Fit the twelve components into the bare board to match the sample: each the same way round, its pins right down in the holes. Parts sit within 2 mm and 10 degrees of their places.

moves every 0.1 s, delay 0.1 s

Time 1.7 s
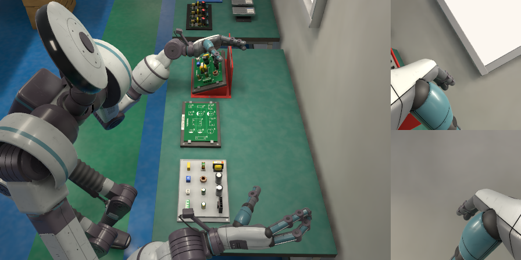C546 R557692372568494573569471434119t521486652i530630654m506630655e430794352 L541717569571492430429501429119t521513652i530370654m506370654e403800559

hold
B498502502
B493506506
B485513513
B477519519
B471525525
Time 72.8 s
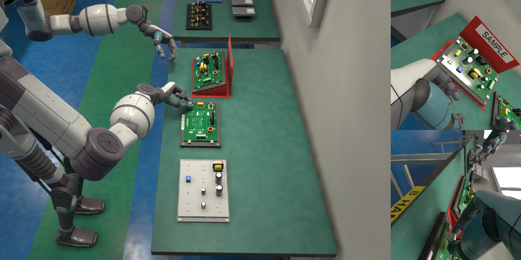C546 R499767545582557504499494600004t521539653i524573655m509555579e437695412 L472753612524541412421456458030t522467653i530417654m506417654e324724626

R500503500
R500503500
R500503500
R500503500
R499503500
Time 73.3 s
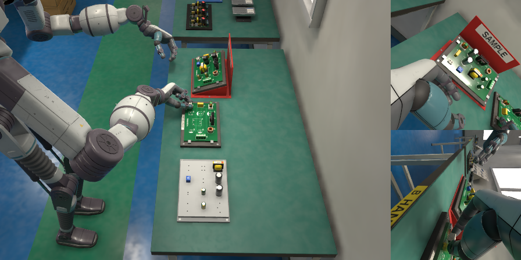C546 R499768545582557504499494600004t521539653i524573655m509555579e437695412 L472753612524541412421456458030t522467653i530417654m506417654e324724626

hold
R500501500t502509498i501492498
hold
hold
hold
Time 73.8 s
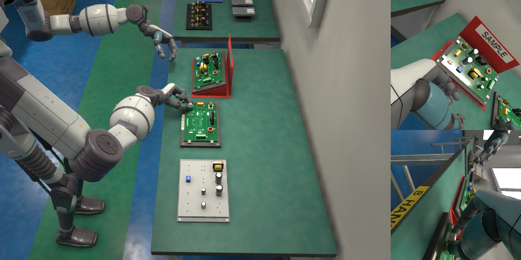C546 R499769545582557504499494600005t521540653i524574655m509555579e436696412 L472753612524541412421456458030t522467653i530417654m506417654e324724626

Rt501505499i501495499
Rt500499500i500499500
Ri500501500
Rt500499500
Rt500499500i500501500
Ri500502500
Rt500495500i499506500m500500501
Rt501491500i499512499m500500502
Ri498515499m500499509
Ri498514499m500499506
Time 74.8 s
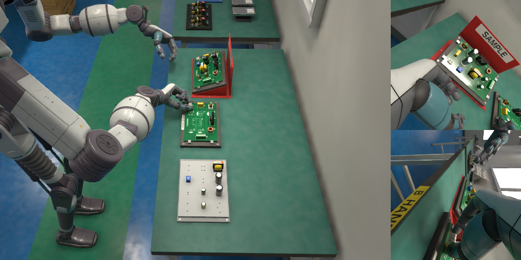C546 R499769545582557504499494600016t521532653i523581655m509555580e436696412 L472753612524541412421456458030t522467653i530417654m506417654e324724626

Ri500503500m500500508
Ri500498501m500500507
R500497500i500496501
R500492500t501499500m500500503
R500486499m500500501
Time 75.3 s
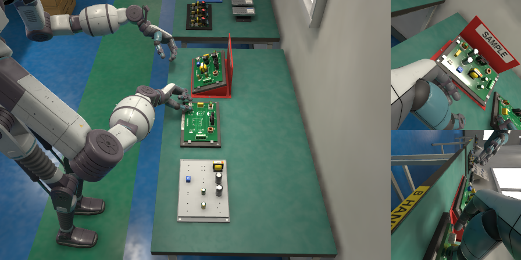C546 R499768545582557504499494600021t522529653i522587655m509554592e437695412 L472753612524541412421456458030t522467653i530417654m506417654e324724626

R501481498500501500500t500501500
R502478493500502500500e508484492
R504479485500504501500
R507485474500508502500t500501500
R510492463500511502500
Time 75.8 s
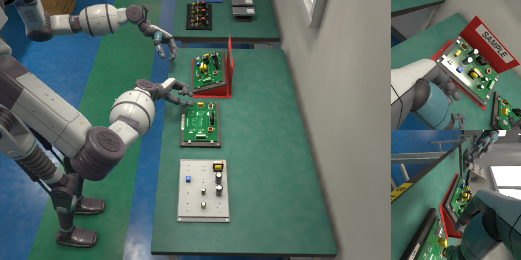C546 R500758540582558501504494600020t522530653i522586655m509554592e439688406 L472753612524541412421456458030t522467653i530417654m506417654e324724626

R511497456500512502500e489496477
R512499452500513502500e488495476
R514499451500514502500e487495477
R513500451500515502500e486496478
R513499451500514502500e487496479
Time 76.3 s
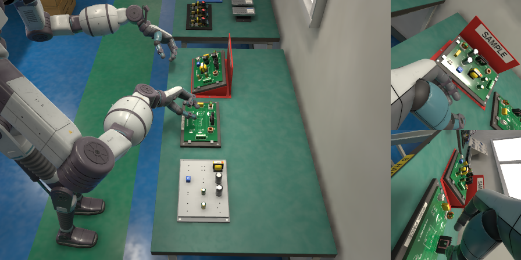C546 R506757515577561482527494596020t522530653i522586655m509554592e432686393 L472753612524541412421456458030t522467653i530417654m506417654e324724626

R513499451500514502500e487495480
R514501450500514502500e487495481
R514499451500515502500e488494482
R513501451500515502500e489494483
R514500450500514502500e489493483
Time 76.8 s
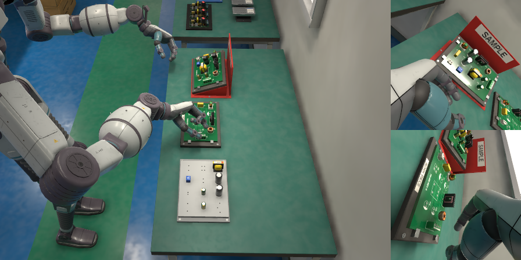C546 R513757488568564464551495586020t522530653i522586655m509554592e425683383 L472753612524541412421456458030t522467653i530417654m506417654e324724626

R514499450501514502500e489493484
R514499450501514502500e489493485
R514500450501514502500e490493486
R514500450501514501500e491493487
R514500450501514501500e492493488
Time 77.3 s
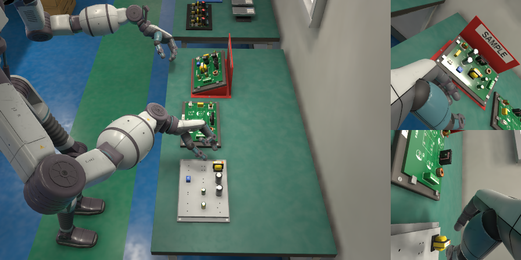C546 R520756461554567450571495570020t522530653i522586655m509554592e420679375 L472753612524541412421456458030t522467653i530417654m506417654e324724626

R514499450501514502500e492493489
R513501454501513502500e494494492
R511507460501511501500e495497495
R508511470501509500500
R505514482500505500500
